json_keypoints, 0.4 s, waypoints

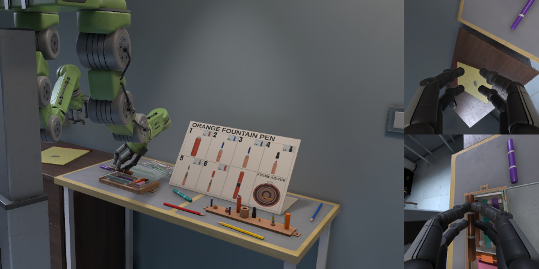R 384 177 76, -44 45 -78, 90 18 -41, 0, tips 18 -7 146, 18 6 146, -18 12 147, -18 -14 147. L 391 483 218, 41 38 -83, -69 -46 -56, 25, tips 18 21 147, 18 -20 147, -18 -21 147, -18 21 147. Base. Camera -533 -1155 598, 70 67 -23, 70 -72 4
{"right": {"points": [437.1, 123.0, 168.6, 374.9, 175.1, 79.7, 392.8, 178.8, 71.5], "thumb": [18.4, -7.4, 145.8], "index": [18.4, 5.6, 146.1], "middle": [-18.4, 11.9, 147.1], "ring": [-18.4, -14.2, 147.1]}, "left": {"points": [341.5, 437.4, 317.2, 375.3, 472.7, 205.3, 406.8, 493.6, 230.6], "thumb": [18.4, 21.0, 146.7], "index": [18.4, -20.4, 146.7], "middle": [-18.4, -20.9, 146.6], "ring": [-18.4, 21.0, 146.6]}, "base": [0.0, 0.0, 0.000]}

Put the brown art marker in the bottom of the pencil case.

{"right": {"points": [434.3, 124.2, 144.9, 372.4, 175.6, 55.3, 390.6, 179.3, 47.1], "thumb": [18.4, -4.9, 144.9], "index": [18.4, 2.3, 144.1], "middle": [-18.4, 4.3, 144.1], "ring": [-18.4, -6.0, 144.2]}, "left": {"points": [341.5, 437.5, 317.1, 375.4, 472.8, 205.2, 406.7, 493.7, 230.5], "index": [18.4, -20.8, 146.8], "middle": [-18.4, -20.7, 146.9], "ring": [-18.4, 20.6, 146.7]}, "base": [0.0, 0.1, 0.000]}
